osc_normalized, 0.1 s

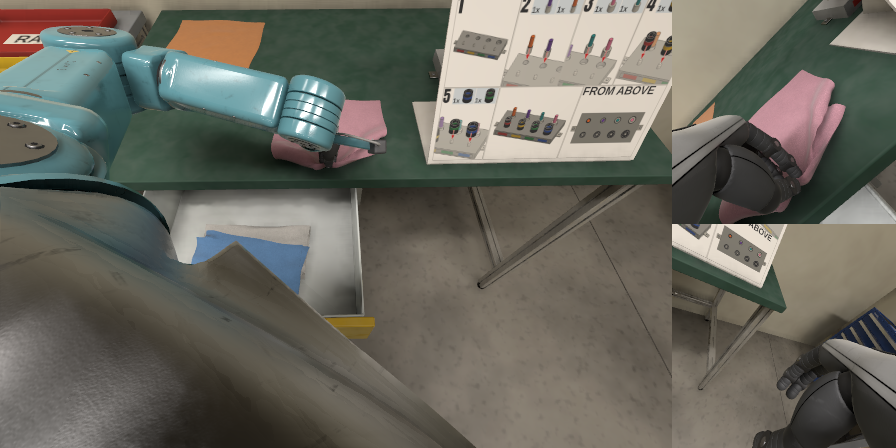R 505 -327 938, 0 0 -100, 100 0 0, 50, tips 15 14 124, 21 79 125, 4 79 125. L 421 303 874, 0 0 -100, -75 -66 0, 0, tips 17 -45 122, 25 -54 125, 5 -52 123. Base. Head 40 60. Camera 138 43 1298, 38 32 -87, 64 -76 0

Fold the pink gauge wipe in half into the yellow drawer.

[0.000, 0.000, 0.000, 0.000, 0.000, 0.000, -0.04, 0.000, 0.000, 0.000, 0.000, 0.000, 0.000, 0.000, 0.000, 0.000, 0.025, -0.032, -0.001, 0.007, -0.010, -0.031, 0.99, 0.000, 0.000, 0.000, 0.000, 0.000, 0.000, 0.000, 0.000, 0.000, -0.003, 0.001, 0.021, 0.000, 0.000]
